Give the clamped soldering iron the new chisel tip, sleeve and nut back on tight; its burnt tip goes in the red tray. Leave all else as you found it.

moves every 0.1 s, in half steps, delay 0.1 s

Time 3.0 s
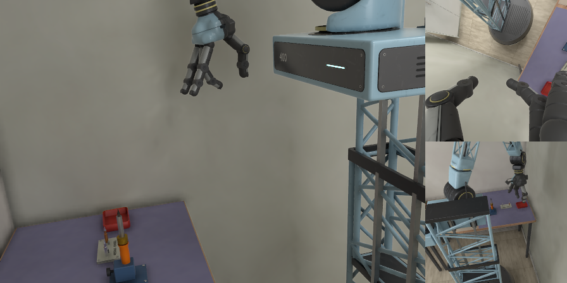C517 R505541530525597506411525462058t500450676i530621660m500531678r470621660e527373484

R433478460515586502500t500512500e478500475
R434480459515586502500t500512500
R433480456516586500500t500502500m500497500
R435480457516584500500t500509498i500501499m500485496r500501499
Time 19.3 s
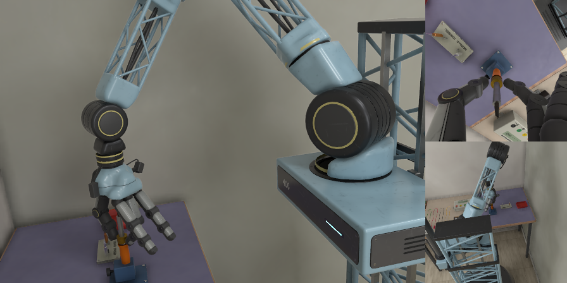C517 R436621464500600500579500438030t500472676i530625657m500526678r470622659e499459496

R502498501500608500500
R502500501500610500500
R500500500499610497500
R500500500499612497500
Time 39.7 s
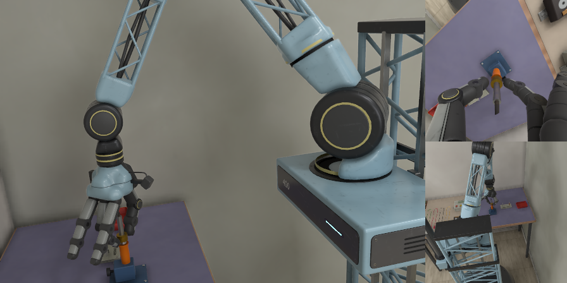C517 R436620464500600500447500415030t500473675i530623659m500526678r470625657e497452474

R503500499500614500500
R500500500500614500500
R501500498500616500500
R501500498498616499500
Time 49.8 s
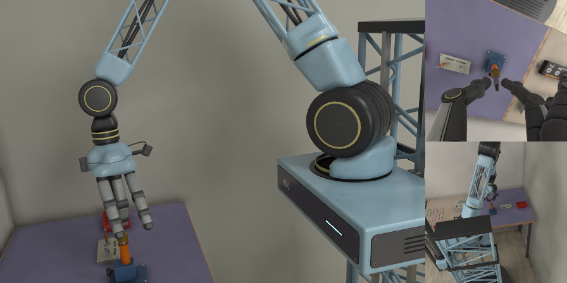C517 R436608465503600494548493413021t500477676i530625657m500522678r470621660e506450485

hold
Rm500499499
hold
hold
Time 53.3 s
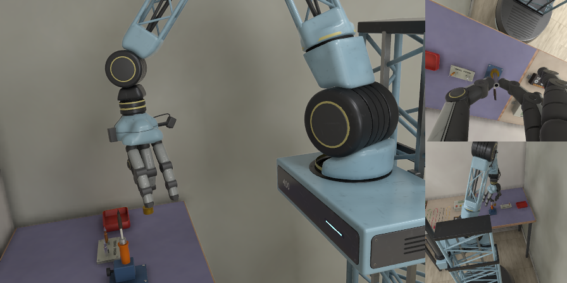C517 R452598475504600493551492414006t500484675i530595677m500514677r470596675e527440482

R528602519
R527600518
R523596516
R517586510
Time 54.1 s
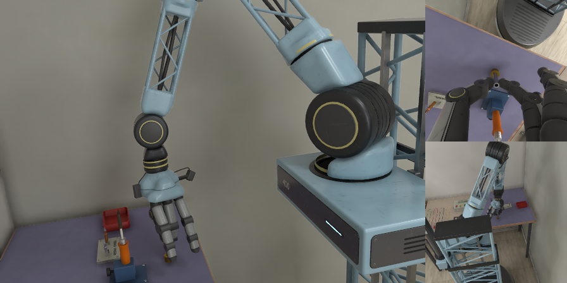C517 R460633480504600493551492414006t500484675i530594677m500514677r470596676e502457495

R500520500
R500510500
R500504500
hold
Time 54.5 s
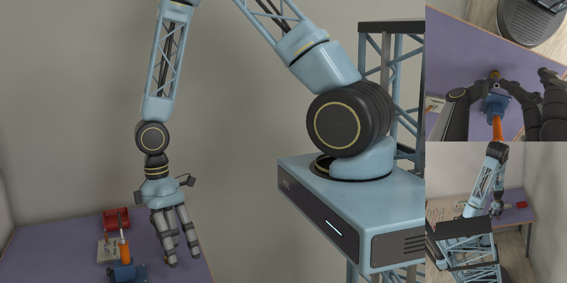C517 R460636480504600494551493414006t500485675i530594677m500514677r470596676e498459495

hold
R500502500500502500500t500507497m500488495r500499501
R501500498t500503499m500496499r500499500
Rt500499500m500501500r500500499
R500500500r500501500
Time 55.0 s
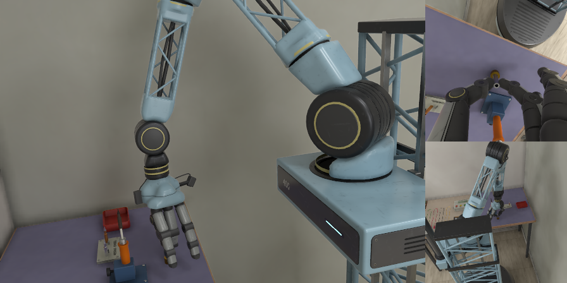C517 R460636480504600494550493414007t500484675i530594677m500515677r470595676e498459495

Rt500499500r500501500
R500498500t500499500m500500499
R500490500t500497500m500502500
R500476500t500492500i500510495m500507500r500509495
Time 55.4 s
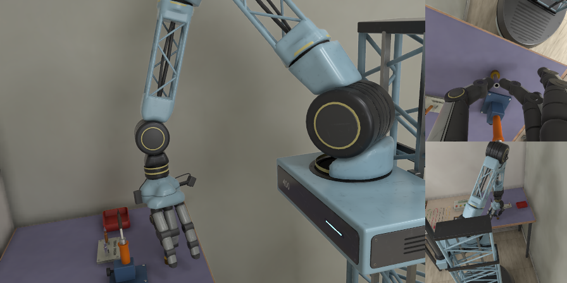C517 R460636480504600494550493414010t500483675i530594677m500517677r470596676e498459495

R498454499t500492500i500517491r500517491
R497432498i500521487r500520488
R493412496i500519487r500517488
R489400491r500512491
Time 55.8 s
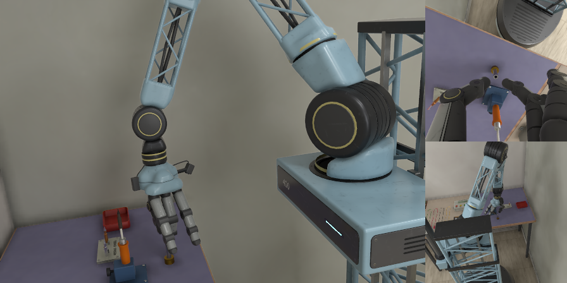C517 R460625480504600494550493414024t500475675i530612667m500523677r470613666e506454494

R484396488500500500500i500509493m500500501r500509493
R477396484t500501501i500505496r500506495
R463406476t500501500m500498500r500502498
R447420464t500505499i500499500m500492497r500498501
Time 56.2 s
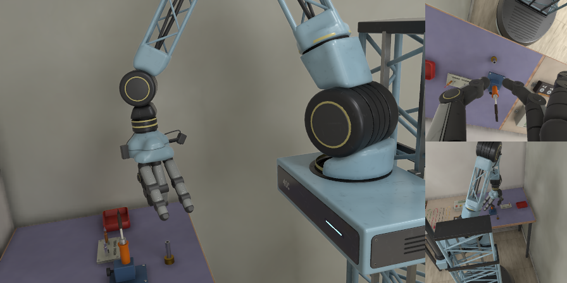C517 R456604477503600494550493414025t500475676i530623658m500523678r470624657e522444487

R429446451t500501500i500501499m500498500r500501499
R420472446t500504499i500498501m500494498r500501499
R431508455t500499501i500502498m500503502r500505496
R449538468i500501499r500505496
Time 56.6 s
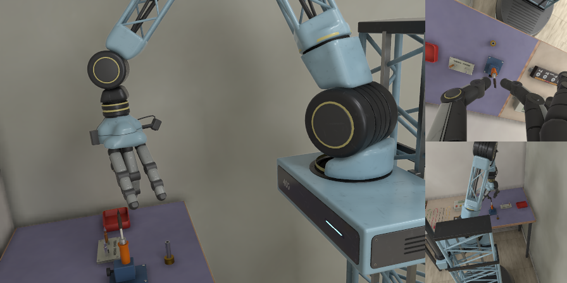C517 R441594467504600494550493414017t500478675i530623658m500518677r470621660e521442482

R475556483m500504501
R491560492r500501499
R501548498r500501499
R502532501
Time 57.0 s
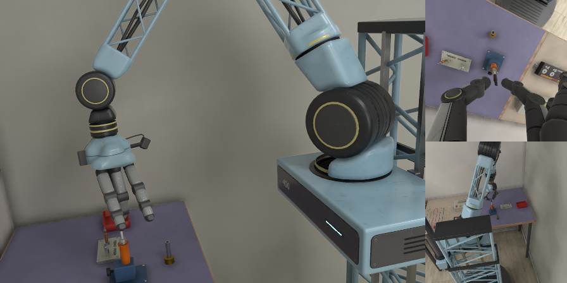C517 R437606464504600494550493414022t500476676i530625657m500522678r470623658e509449485

R500514500
hold
hold
hold
hold
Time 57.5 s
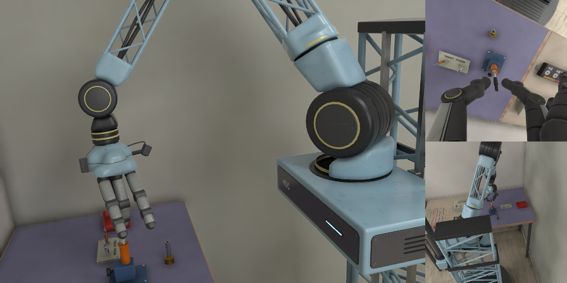C517 R437608464504600494550493414022t500476676i530625657m500522678r470623658e506451486

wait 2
Rt500504500m500497500
R501500503t500506500m500495500
hold
Rt500506500m500495500
Rt500506500m500495500
Rt500506500m500495500
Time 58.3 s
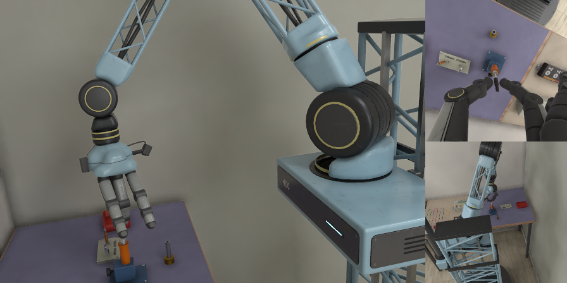C517 R437608465504600494550493414012t500482676i530625657m500517678r470623658e507450486

Rt500506500m500495500
Rt500504498m500495498r500501499
Rt500512494i500495504m500482491r500498501
Rt500519490i500493506m500471484r500495505
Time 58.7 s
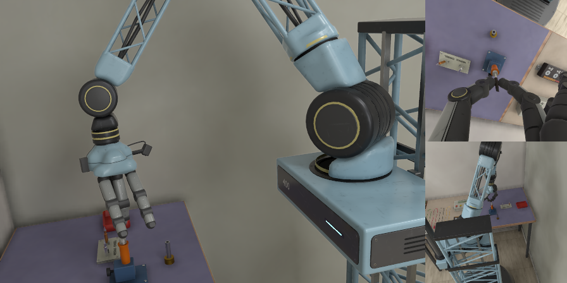C517 R437608465504600494550493414004t500486676i530625657m500514678r470623659e507450486

Rt500522489i500492506m500468482r500492506
Ri500492506m500468482r500492506
Rt500516493i500495503m500475488r500496503
Rt500505498i500501499m500492497r500502499
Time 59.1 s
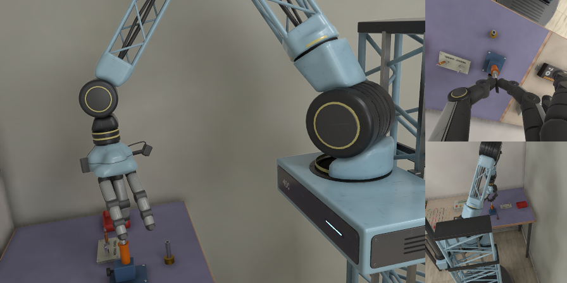C517 R437609465504600494550493414001t500488675i530615664m500512677r470613666e506451486

R498498499500502500500t500499500i500505496m500501500r500505496
Rt500499500
R500500500t500499500m500500499
R498500499t500499500m500500499
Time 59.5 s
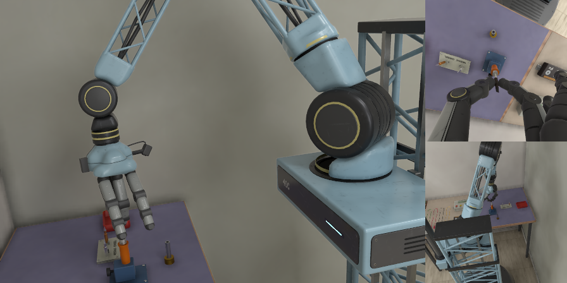C517 R437608465504600494549493413006t500486676i530619661m500515678r470617663e506450486

R498500499500498500500t500497500i500501500m500502500
Rt500493499i500502499m500505500r500503498
R498500499t500492499i500503498m500506500r500505496
Rt500495500i500503497m500504500r500505496
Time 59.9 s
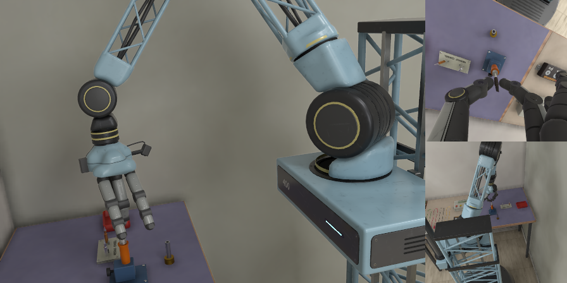C517 R436608465504600494550493414012t500482676i530621660m500518677r470620661e506451486

R500500500i500503497m500501501r500503497
Rt500501501i500503498r500503497
Rt500504500m500496500
R500500500500502500500t500505500m500495500
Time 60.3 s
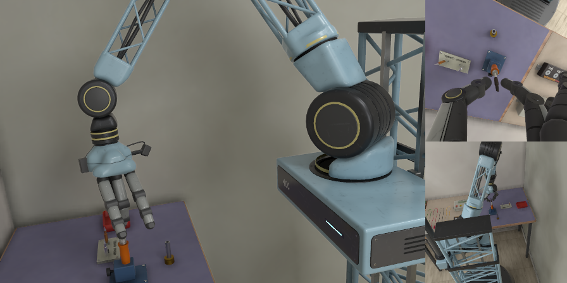C517 R436608464504600494550493414018t500478676i530625657m500520678r470621660e506451486

Rt500505500m500495500
Rt500505500m500495500
Rt500505500m500495500
Rt500505500m500499500
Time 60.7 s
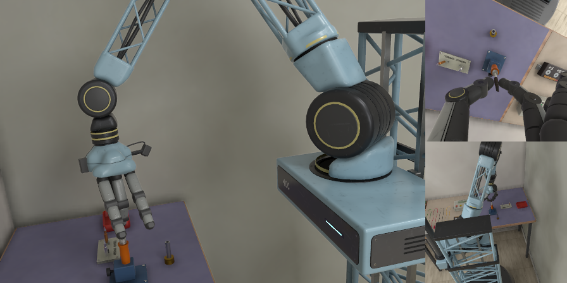C517 R436608464504600494549493413007t500484676i530625657m500515678r470621660e506451486

Rt500501500m500498499
Rt500507497i500498502m500486494r500502499
Rt500515492i500495505m500473487r500498502
Rt500521489i500492507m500465481r500494505
Ri500492507r500492506
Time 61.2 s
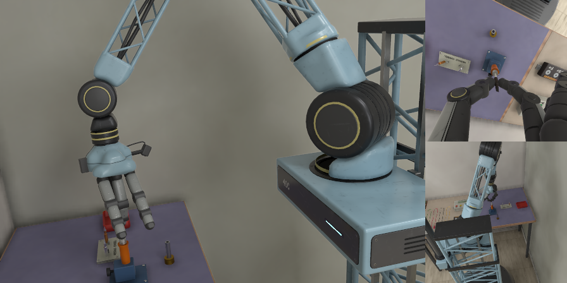C517 R436609464504600494549493413003t500486676i530623658m500513678r470622660e506451486

Rt500520490i500492506r500492506
Ri500491506r500492506
R500494500i500493505r500492505
R500490500i500492505r500492505
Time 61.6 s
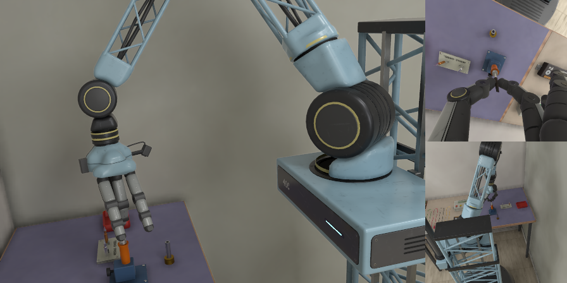C517 R436609464504600494549493413002t500487675i530612667m500512678r470613667e506451486

R500482500i500492505r500496502
R500476500i500494503r500495503
R500468500i500495503r500495503
R500464500i500496502r500494503
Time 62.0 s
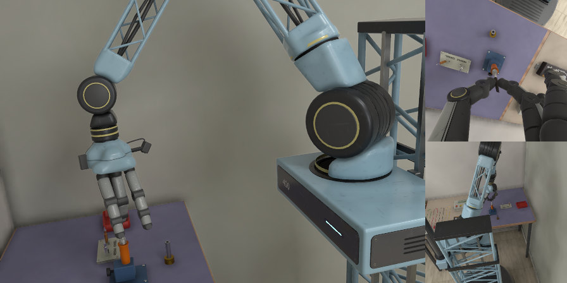C517 R437606464504600494549493413002t500487675i530604672m500512678r470605672e508449486

R499464502i500495502r500497501
R500472500
R500486500i500497501r500497501
Ri500497501r500496502
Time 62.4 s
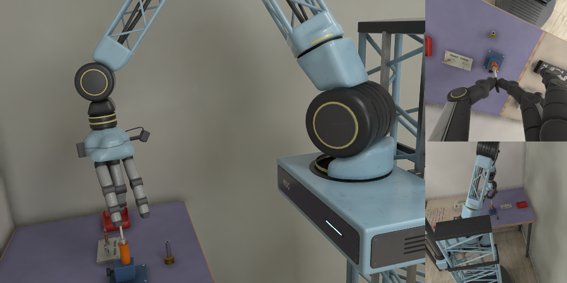C517 R436599465504600494549493413001t500487675i530598675m500512678r470599674e513446484

R500504500
Rt500515493i500497501m500474487r500496502
R500502500t500510496i500495502m500482492r500495502
R497496510502496501500t500507497i500497502m500487495r500496501
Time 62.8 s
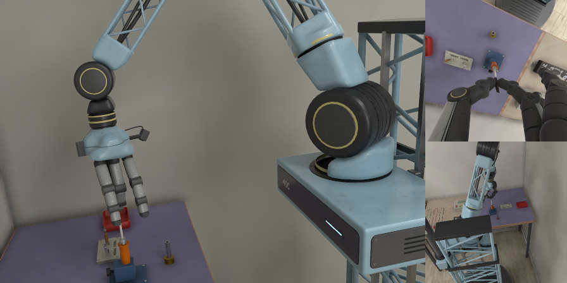C517 R436599465504600494549493413002t500487675i530595676m500512678r470596676e513447484

R493494524504490500500t500506498i500499501m500489496r500499500
R485498545510480499500t500506498i500501500
R478504561515472497500i500501499m500488495r500502499
R469514579518464497500t500508497i500501499m500487494
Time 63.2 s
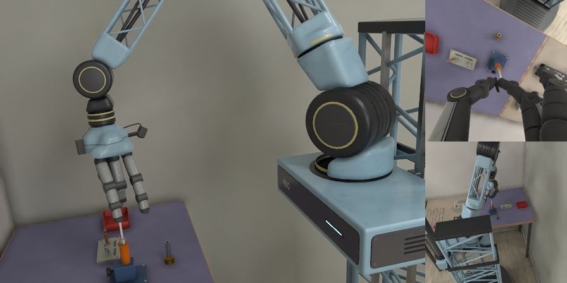C517 R435599469504600497556496417003t500486676i530593677m500513678r470592677e512447485

R467524587522458494500t500509496m500485493
R466534594525456494500t500510496m500484493r500501500
R466538594526458492500t500511495i500501500m500482492e450538522
R467540592525458489500t500512495m500481491
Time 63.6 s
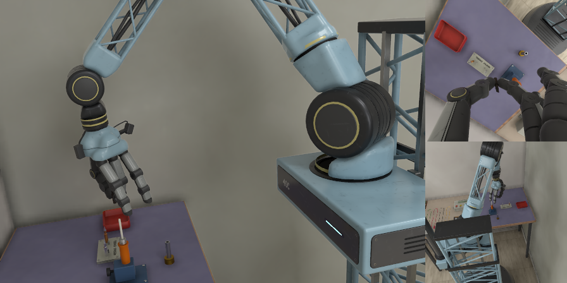C517 R428603487507599513577503436003t500486676i530594676m500512678r470594676e505452489

R467542592526458487500
R465544591527458486500
R466542589528460484500
R467542592527460481500
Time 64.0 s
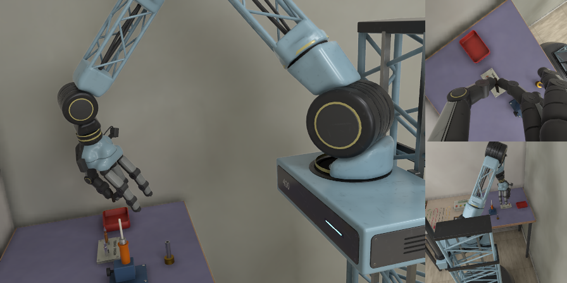C517 R422612506509595531593504462002t500487675i530595676m500512678r470594676e494461493

R468542590527462481500
R471538580525466482500e449552507
R475532566522472483500e456546507
R482522545516480489500
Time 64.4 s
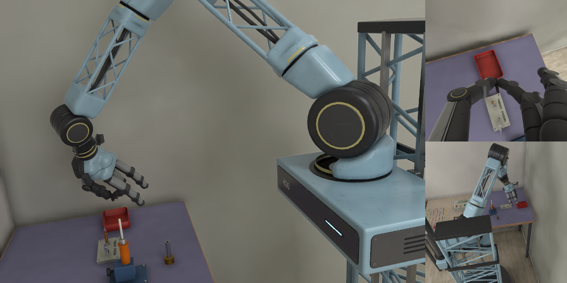C517 R415620525511586549599494488002t500487675i530594676m500512678r470594677e483472495

R488514528511488493500
R497506512
Rt500509496m500484493
Rt500505498i500499500m500490496r500499500
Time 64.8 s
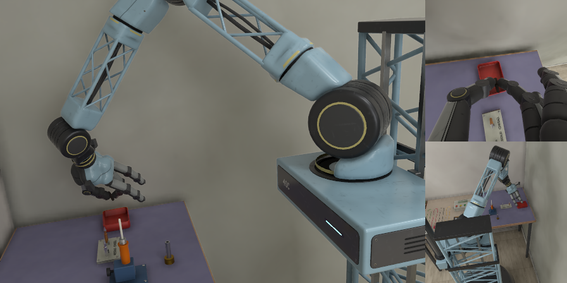C517 R413623532511581557599488497002t500487675i530594676m500512678r470594677e478477495

Rt500504498m500492497
Ri500501500r500501500
hold
hold
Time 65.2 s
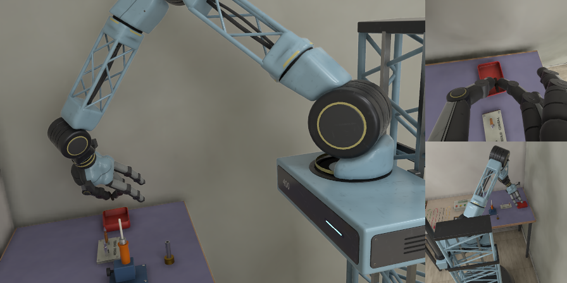C517 R413623532511581557599488497003t500486675i530595676m500513678r470595676e478477495

R500508504
R501518510
R504536521
R504548528
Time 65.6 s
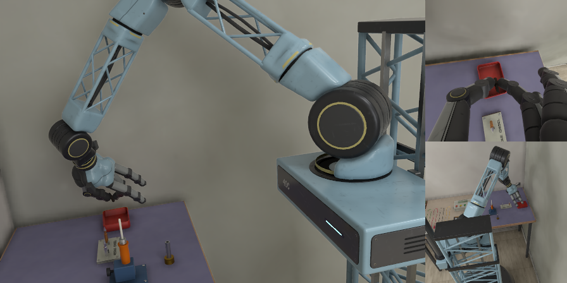C517 R413626534511581557599488497003t500486675i530595676m500513678r470595676e477478496

R506554529
R504552525
R504544516t500506498m500491496e487530518
R502536508m500492497
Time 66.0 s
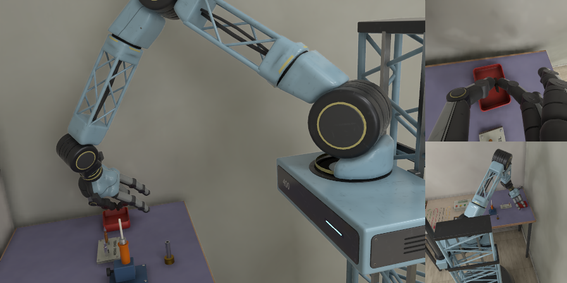C517 R414636539511581557599488497003t500486675i530595676m500513678r470595677e474485499

R500526504t500505498
R502522501t500504499m500494498
R500512500t500501499m500498499
Rt500499500m500500499
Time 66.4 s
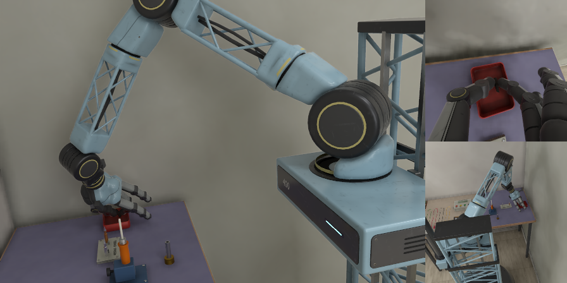C517 R414642540511581557599488497004t500486676i530595676m500513678r470595677e471489501

Rm500501500
Rt500499500
Rt500499500m500501500
Rt500497500m500503500
